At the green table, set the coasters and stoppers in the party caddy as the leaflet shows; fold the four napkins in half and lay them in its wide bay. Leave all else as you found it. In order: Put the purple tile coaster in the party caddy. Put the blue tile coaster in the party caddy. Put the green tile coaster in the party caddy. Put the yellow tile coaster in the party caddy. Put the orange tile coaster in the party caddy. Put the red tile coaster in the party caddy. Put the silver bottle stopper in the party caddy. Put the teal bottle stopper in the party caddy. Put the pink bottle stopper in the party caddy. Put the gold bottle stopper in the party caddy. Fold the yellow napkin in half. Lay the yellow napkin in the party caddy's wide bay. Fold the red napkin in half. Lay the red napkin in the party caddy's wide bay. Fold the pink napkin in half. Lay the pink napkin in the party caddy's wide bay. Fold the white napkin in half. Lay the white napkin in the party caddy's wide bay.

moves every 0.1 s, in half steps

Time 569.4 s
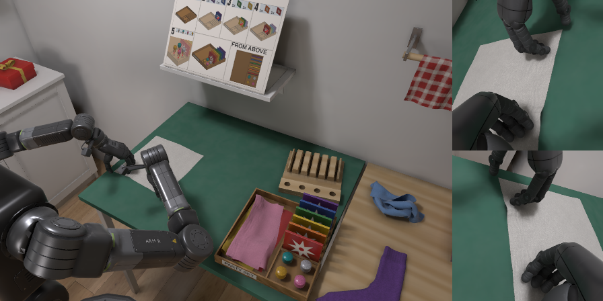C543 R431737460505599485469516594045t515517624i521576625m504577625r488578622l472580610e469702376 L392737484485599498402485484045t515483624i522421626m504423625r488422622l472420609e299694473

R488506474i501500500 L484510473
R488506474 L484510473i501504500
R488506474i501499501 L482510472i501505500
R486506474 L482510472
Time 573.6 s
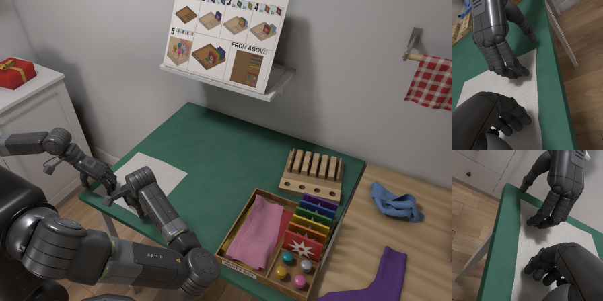C543 R417735437504600496438506579073t515503625i521591626m504591625r487592622l473592608e474703359 L380736459494600501402494519070t515496625i521410625m504410626r488410622l473410609e282691468

R498510499l499508497 L501512498r500490500l499490496
R499512497 L499512497i500496500
R501512498 L499510497
L501508498
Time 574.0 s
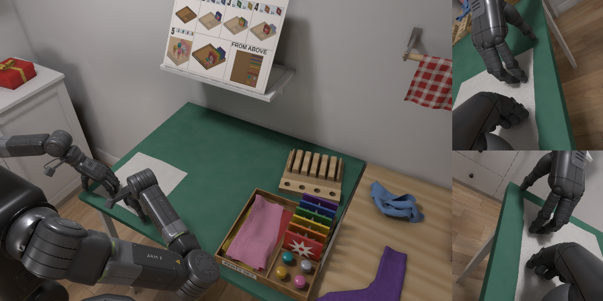C543 R416738437503600496437505578089t515495624i521599625m504599625r487599621l472599605e474704358 L380738459495600501402495520090t515506624i521401625m503402625r488400622l472400605e282692467

R501506498
R500506500m500501501 Lm501498500
R497504501 L501506498
R497504501 L504506497m501497501
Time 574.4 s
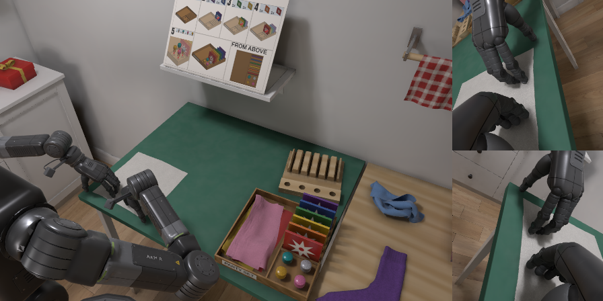C543 R416738437503600497438504578089t515495624i521599625m504598625r487599621l472599605e474704358 L381738459496600501402496520089t515506624i521401626m504403625r488400622l472400605e282692467

R495504502 L504506495
R495506502m501504501 L504506495m501495501
R495506502 L505506494i500498499
R495506502m501507500 L505506494m502492500
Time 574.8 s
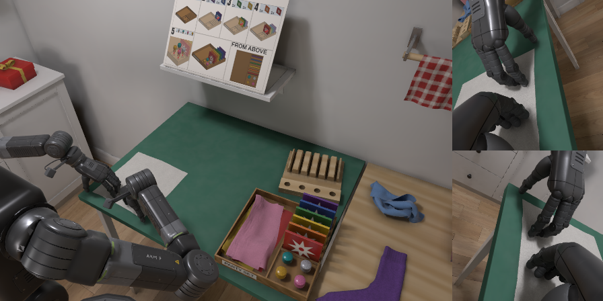C543 R415738438503600497438504578087t515495624i521599625m503594625r487599621l472599605e473705359 L381738459497600501402496519088t515506624i521401625m503406625r488400622l472400605e283693467

R492506503m501509500 L508506493i500499500m502491500
R490506502m502511500 L508506493m502489500
R490504502m502512500 L508506493m502489500
R492504503m502513500 L505506494i500501500m502488500
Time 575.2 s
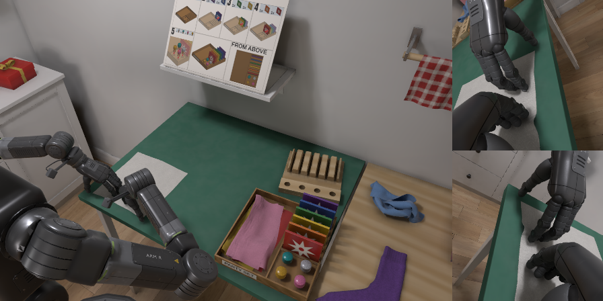C543 R414738438503600497438504578088t515495624i521599625m504595625r487599621l472599605e473705360 L383738458496600501402496519088t515506624i521400625m504405625r488400622l472400605e284693467

R492506503m502513500 L505506494m501487500
R492506503 L508506493m501486499
R492506503m501512499 L508506493
R492506503 L507508494m501487499
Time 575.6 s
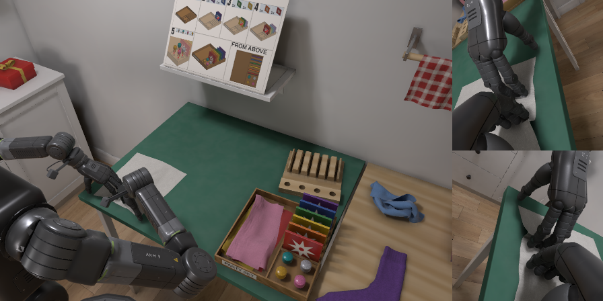C543 R413738439503600497438504578089t515495624i521599625m505599626r487599621l472599605e472706361 L384738457496600501402496519090t515506624i521401625m504400625r488400622l472400605e285694467

R492506503 L506506496
R494506504 L507506494
R494506504 L507506494m501492500
Ri500501500m500508500 L507506494i500498500
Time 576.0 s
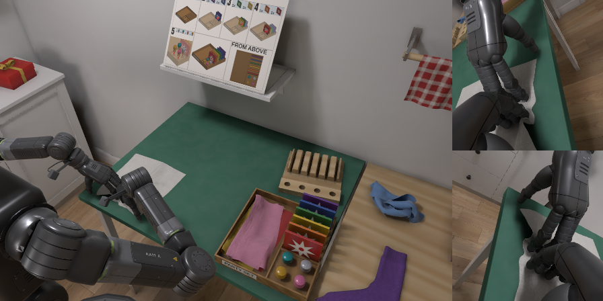C543 R412738440503600497438504578090t515495624i521599625m505600625r487599621l472599605e471706362 L385738456497600501402496519091t515506624i521402625m504399625r488400622l472400605e286695468

R495506502 Lm500492499
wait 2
Rm500509499 Lm501491499
hold
Rm500509498
Li500501500
hold
R496504503 L506504496
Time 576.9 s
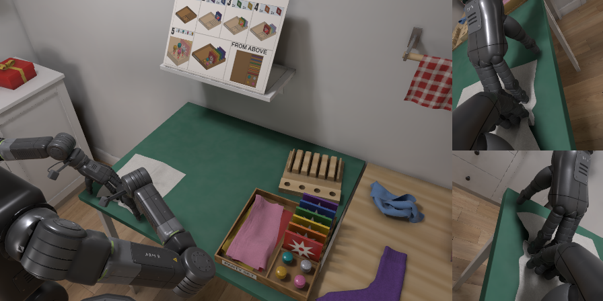C543 R412738440502600498438503579090t515495624i521599626m504600625r487599621l472599605e471706362 L385738456497600501402497519090t515506624i521401625m504400626r488400622l472400605e286695467

R496500503 L506502496
R496496503m500508499 L506498496
R496492503 L504492497m501491498
R499486502 L503486499
